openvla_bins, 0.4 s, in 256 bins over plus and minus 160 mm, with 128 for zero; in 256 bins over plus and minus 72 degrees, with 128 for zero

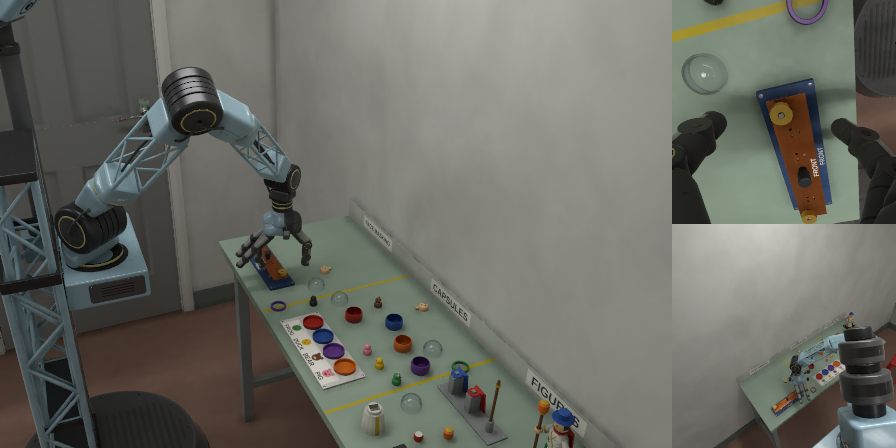R -163 110 2008, -4 88 47, -99 3 -16, 106, tips 0 -70 176, 30 125 157, 0 59 178, -30 124 157. Base. Camera 1138, 2 -88 -47

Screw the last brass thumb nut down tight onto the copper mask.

127 136 132 128 117 122 129 128 136 128 128 128 128 128 117 122 128 128 128 128 128 128
